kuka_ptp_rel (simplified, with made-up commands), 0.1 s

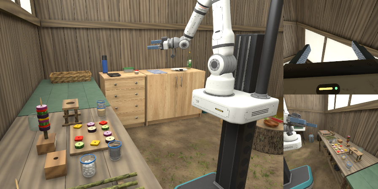R joints 86 4 143 129 63 10, 248 -448 450, 75 -66 -7, 62 73 -27, 110. Torso joints 587. Base. Camera 898 739 483, -42 -86 -27, -90 44 0

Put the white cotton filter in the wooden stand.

; hold
